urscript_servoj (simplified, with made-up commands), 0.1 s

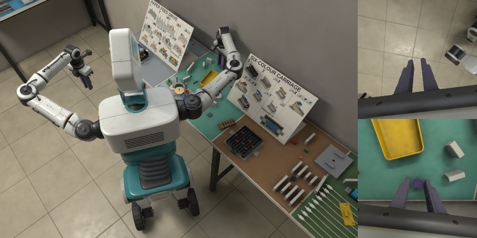R joints 89 61 -91 55 -89 88 -114, 517 -551 825, 0 0 -100, 95 32 0, 34. L joints 117 49 -109 98 107 -90 2, 470 260 937, 0 0 -100, -69 -72 0, 19. Torso joints 274. Base. Camera -719 -53 2150, 56 -9 -82, -23 -97 -6
right: servoj([1.5479, 1.0567, -1.5860, 0.9557, -1.5592, 1.5309, -1.9963])
right: rq_move(186)
left: servoj([2.0378, 0.8529, -1.8942, 1.7059, 1.8736, -1.5698, 0.0378])
left: rq_move(218)
set_torso([0.274])
set_base([0.000, 0.000, 0.0000])

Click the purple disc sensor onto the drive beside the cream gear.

right: servoj([1.5482, 1.0572, -1.5858, 0.9565, -1.5594, 1.5314, -1.9961])
right: rq_move(254)
set_base([0.000, 0.000, -0.0003])
